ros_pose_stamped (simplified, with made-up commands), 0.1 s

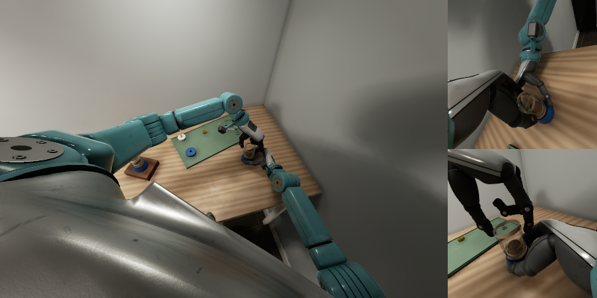R 491 127 25, 0 82 -58, 100 0 0, 48, tips 15 13 124, 22 74 126, 4 79 125. L 488 132 89, 1 1 -100, -19 98 1, 35, tips 15 -12 124, 15 -81 125, 6 -44 74. Base. Head 30 54. Camera 99 37 606, 51 30 -81, 51 -86 0
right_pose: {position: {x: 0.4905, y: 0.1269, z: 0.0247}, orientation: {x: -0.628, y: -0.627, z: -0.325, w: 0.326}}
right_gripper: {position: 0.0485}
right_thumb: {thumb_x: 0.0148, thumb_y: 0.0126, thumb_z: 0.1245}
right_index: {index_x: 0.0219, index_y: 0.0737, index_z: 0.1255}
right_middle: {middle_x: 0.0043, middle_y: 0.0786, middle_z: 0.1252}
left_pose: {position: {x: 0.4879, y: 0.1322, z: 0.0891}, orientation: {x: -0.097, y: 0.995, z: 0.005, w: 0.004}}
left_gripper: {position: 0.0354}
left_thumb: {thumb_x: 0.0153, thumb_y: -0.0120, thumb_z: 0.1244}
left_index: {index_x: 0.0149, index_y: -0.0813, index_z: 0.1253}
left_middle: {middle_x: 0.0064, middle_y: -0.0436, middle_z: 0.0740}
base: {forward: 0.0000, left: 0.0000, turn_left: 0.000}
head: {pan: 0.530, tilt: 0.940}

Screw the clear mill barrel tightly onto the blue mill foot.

right_pose: {position: {x: 0.4901, y: 0.1269, z: 0.0244}, orientation: {x: -0.628, y: -0.627, z: -0.326, w: 0.326}}
right_gripper: {position: 0.0337}
right_thumb: {thumb_x: 0.0164, thumb_y: 0.0434, thumb_z: 0.1177}
right_index: {index_x: 0.0207, index_y: 0.0527, index_z: 0.1195}
right_middle: {middle_x: 0.0043, middle_y: 0.0691, middle_z: 0.1229}
left_pose: {position: {x: 0.4879, y: 0.1316, z: 0.0892}, orientation: {x: -0.308, y: 0.951, z: 0.002, w: -0.001}}
left_gripper: {position: 0.0351}
left_thumb: {thumb_x: 0.0154, thumb_y: -0.0117, thumb_z: 0.1244}
left_index: {index_x: 0.0149, index_y: -0.0814, index_z: 0.1253}
left_middle: {middle_x: 0.0064, middle_y: -0.0437, middle_z: 0.0739}
head: {pan: 0.528, tilt: 0.940}
